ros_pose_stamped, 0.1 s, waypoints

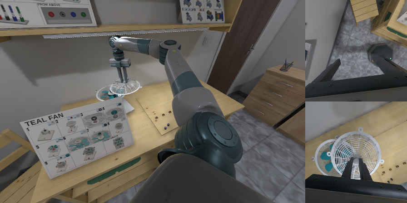R 673 -522 222, -1 -1 -100, -89 -46 1, 23. L 379 532 386, 0 0 -100, 0 -100 0, 128. Base. Head -56 40. Camera 102 -70 605, 43 -63 -64, -83 -56 0
right_pose: {position: {x: 0.6728, y: -0.5224, z: 0.2225}, orientation: {x: 0.855, y: -0.519, z: -0.003, w: 0.005}}
right_gripper: {position: 0.0229}
left_pose: {position: {x: 0.3785, y: 0.5319, z: 0.3858}, orientation: {x: -1.000, y: 0.000, z: 0.001, w: 0.000}}
left_gripper: {position: 0.1280}
base: {forward: 0.0000, left: 0.0000, turn_left: 0.000}
head: {pan: -0.971, tilt: 0.699}

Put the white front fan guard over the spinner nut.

right_pose: {position: {x: 0.7146, y: -0.4648, z: 0.2224}, orientation: {x: 0.862, y: -0.508, z: -0.002, w: 0.001}}
right_gripper: {position: 0.0000}
left_pose: {position: {x: 0.3780, y: 0.5317, z: 0.3864}, orientation: {x: -1.000, y: 0.000, z: 0.000, w: 0.000}}
base: {forward: -0.0003, left: -0.0004, turn_left: 0.001}
